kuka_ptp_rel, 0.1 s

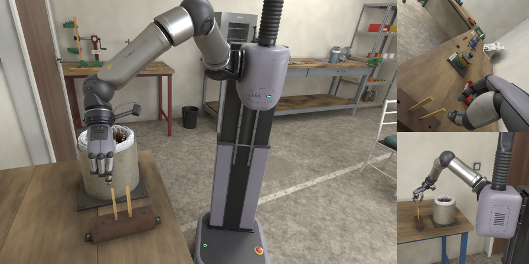R joints 127 12 -45 87 -92 58 67, 522 -398 177, 6 2 -100, 94 33 6, 11, tips 13 23 104, 13 56 105, 6 37 62, -8 34 56. Torso joints 845. Base. Camera 925 -188 498, -90 -4 -43, -7 100 6

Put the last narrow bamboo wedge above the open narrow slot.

PTP_REL {A1 -0.30, A2 0.10, A3 0.13, A4 -0.35, A5 0.07, A6 -0.07, A7 0.09}
GRIP(11.4)
